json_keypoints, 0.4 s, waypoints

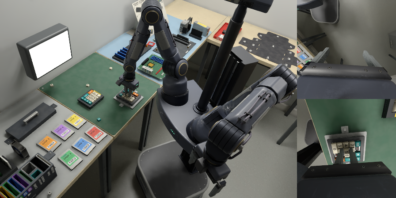R 286 -297 50, -1 0 -100, 53 -85 0, 17. L 327 412 357, 0 0 -100, 0 100 0, 110. Base. Camera 707 623 1054, -37 -60 -71, -90 42 11
{"right": {"points": [286.8, -297.4, 170.2, 276.2, -281.3, 50.3, 296.1, -313.0, 50.1]}, "left": {"points": [327.1, 412.6, 477.1, 326.8, 477.5, 357.0, 326.8, 347.5, 357.1]}, "base": [0.0, 0.0, 0.000]}

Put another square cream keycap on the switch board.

{"right": {"points": [285.7, -296.4, 173.9, 271.8, -274.7, 53.9, 300.2, -318.7, 54.0]}, "left": {"points": [326.8, 413.2, 476.9, 326.7, 478.1, 356.8, 326.7, 348.1, 356.9]}, "base": [-0.3, 0.0, 0.000]}
